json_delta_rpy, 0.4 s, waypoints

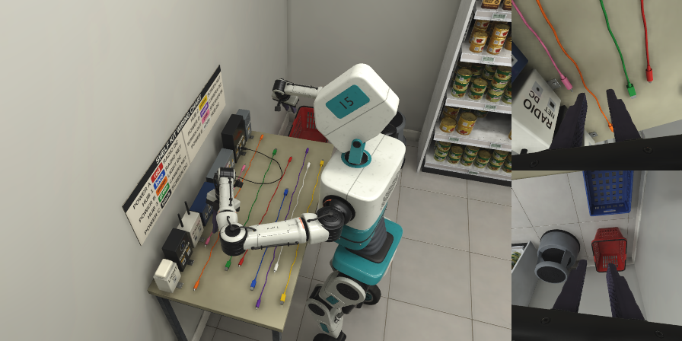R 617 -505 95, 6 -50 -86, 100 2 5, 32. L 474 320 96, -1 37 -93, -100 -1 1, 32. Base. Camera -238 992 1431, 42 -56 -72, -84 -55 -6

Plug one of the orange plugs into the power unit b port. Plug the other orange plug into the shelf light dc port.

{"right": {"position": {"x": 0.8, "y": 1.9, "z": 0.3}, "rotation": {"roll": -0.1, "pitch": -0.1, "yaw": 0.0}}, "left": {"position": {"x": -1.5, "y": 1.3, "z": 0.0}, "rotation": {"roll": -0.1, "pitch": -0.1, "yaw": 0.0}}, "base": {"forward": -38.5, "left": -3.1, "turn_left": 11.0}}
